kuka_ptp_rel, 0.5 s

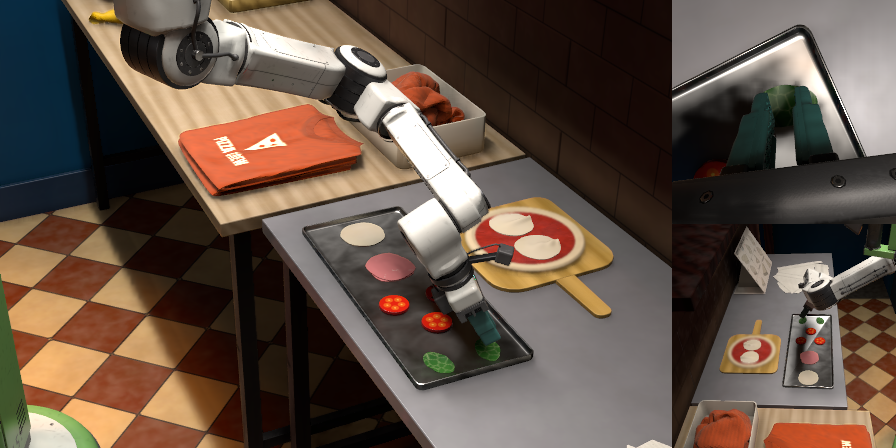R joints -44 67 110 102 -35 -70 100, 809 -68 46, 46 6 -88, 11 -99 0, 20. Torso joints 520. Base. Camera 566 -1520 1128, 0 86 -52, 100 -1 -1

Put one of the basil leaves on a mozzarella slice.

PTP_REL {A1 0.90, A2 -1.60, A3 0.80, A4 -4.97, A5 0.71, A6 3.52, A7 1.52}
GRIP(5.7)
